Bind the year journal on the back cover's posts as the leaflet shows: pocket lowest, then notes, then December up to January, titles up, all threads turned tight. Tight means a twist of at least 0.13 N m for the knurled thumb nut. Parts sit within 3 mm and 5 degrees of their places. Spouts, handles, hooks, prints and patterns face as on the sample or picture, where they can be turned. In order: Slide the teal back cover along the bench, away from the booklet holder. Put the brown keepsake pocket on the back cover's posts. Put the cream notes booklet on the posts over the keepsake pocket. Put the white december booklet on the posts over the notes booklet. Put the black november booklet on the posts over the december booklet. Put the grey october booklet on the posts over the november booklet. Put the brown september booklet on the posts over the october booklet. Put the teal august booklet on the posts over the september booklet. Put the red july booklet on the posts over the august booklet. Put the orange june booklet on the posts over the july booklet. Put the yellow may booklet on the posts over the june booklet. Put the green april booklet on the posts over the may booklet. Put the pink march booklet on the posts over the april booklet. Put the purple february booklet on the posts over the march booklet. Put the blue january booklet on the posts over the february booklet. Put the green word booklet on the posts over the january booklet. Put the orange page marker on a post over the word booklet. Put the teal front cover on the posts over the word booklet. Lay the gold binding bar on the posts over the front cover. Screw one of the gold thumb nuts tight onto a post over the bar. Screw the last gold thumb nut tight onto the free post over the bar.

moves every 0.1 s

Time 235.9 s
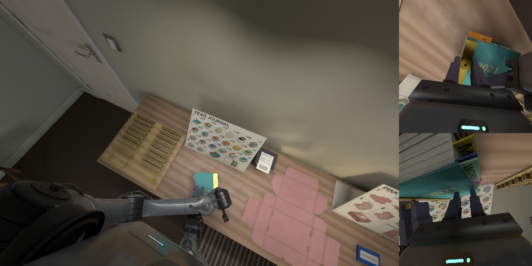C568 R499725261516558580402500520024e529645158 L522725248500600500400500492024e435649240 E529568

hold
L500500500500500500495
hold
L500500500500504500500
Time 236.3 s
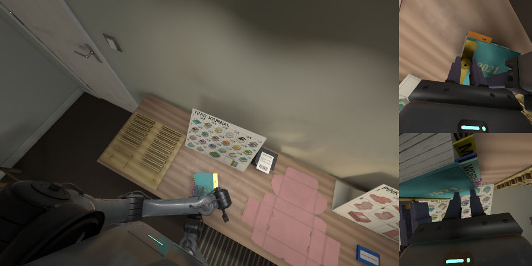C568 R499725261516558580402500520024e529645158 L522725248500600500400500493023e435649240 E529568

L500500500500525500500
L500500500500546500500
L500500500500555500500
L500500500500558500500
